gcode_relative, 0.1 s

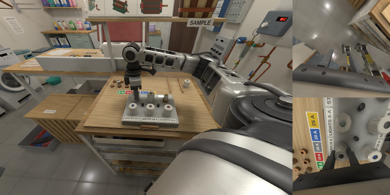R 437 -264 79, 0 -1 -100, -88 47 0, 36. L 363 191 143, 0 0 -100, -32 -95 0, 50. Base. Head -40 41. Camera 104 -54 403, 57 -48 -66, -64 -76 0

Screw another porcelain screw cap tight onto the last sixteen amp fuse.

T1 G91 G1 X0.0 Y0.0 Z0.0 A0.0 B0.0 C-0.2 S47.7
